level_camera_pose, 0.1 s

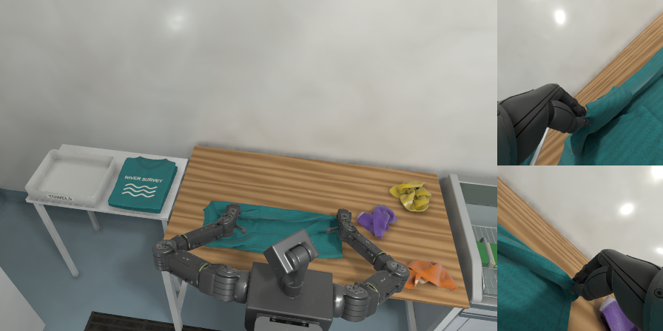R 490 1603 1205, 6 89 44, 12 -45 89, 0, tips 13 31 105, 18 43 106, 4 44 107, -11 39 102, -23 40 92. L -3 1552 1178, 10 90 43, -21 44 -87, 0, tips 13 -33 105, 19 -43 106, 5 -40 106, -11 -38 102, -24 -40 92. Base. Camera 1651, 2 72 69, 100 -3 0
R623901551506589544512455589000t500500500i500500500m500500500r500500500l500500500 L499888545510590543479544413000t500500500i500500500m500500500r500500500l500500500 B500500500

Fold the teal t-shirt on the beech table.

R622902550506588546512453588000t504533482i498480490m501487493 L499893540512589545477546414000t504467481i496520490m499511494l500499500
